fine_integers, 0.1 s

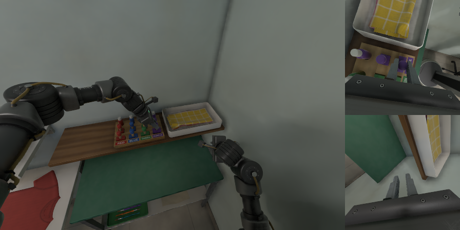R 534 -205 1084, 67 -4 -74, 74 -3 67, 18. L 640 91 1125, 15 -44 -89, -95 -30 -1, 22. Base. Head 0 41. Camera 135 0 1645, 75 0 -66, 0 -100 0
53396,-20539,108418,18308,17447,6650,1846,64038,9083,112521,22677,-16663,5605,2163,0,0,0,14,7218

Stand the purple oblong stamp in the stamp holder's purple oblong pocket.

53371,-20516,108435,18307,17447,6651,1845,63953,9088,112301,22600,-16794,5690,1582,4,0,2,16,7215
